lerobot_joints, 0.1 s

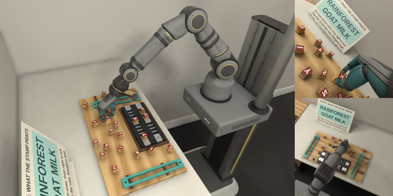R joints 22 35 17 99 -1 12 -14, 586 -32 81, 0 1 -100, 100 8 0, 6, tips 13 25 104, 13 50 105, 6 37 54. Torso joints 582. Base. Camera 732 646 754, -34 -70 -63, -92 40 5
{"j1.pos": 21.5, "j2.pos": 34.6, "j3.pos": 17.3, "j4.pos": 98.8, "j5.pos": -1.3, "j6.pos": 11.9, "j7.pos": -13.7, "grip.pos": 8, "thumb_x.pos": 12.9, "thumb_y.pos": 24.6, "thumb_z.pos": 103.8, "index_x.pos": 13.3, "index_y.pos": 50.1, "index_z.pos": 104.9, "middle_x.pos": 5.6, "middle_y.pos": 37.0, "middle_z.pos": 54.1, "t1.pos": 581.5, "forward.pos": 0.0, "left.pos": 0.0, "turn_left.pos": 0.0}

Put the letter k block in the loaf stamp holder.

{"j1.pos": 21.2, "j2.pos": 23.6, "j3.pos": 19.1, "j4.pos": 113.5, "j5.pos": 2.0, "j6.pos": 9.5, "j7.pos": -10.0, "grip.pos": 0, "thumb_x.pos": 13.9, "thumb_y.pos": 37.0, "thumb_z.pos": 100.1, "index_x.pos": 15.2, "index_y.pos": 38.4, "index_z.pos": 100.9, "middle_x.pos": 5.6, "middle_y.pos": 37.8, "middle_z.pos": 52.7, "t1.pos": 581.5, "forward.pos": 0.1, "left.pos": 0.1, "turn_left.pos": 0.0}
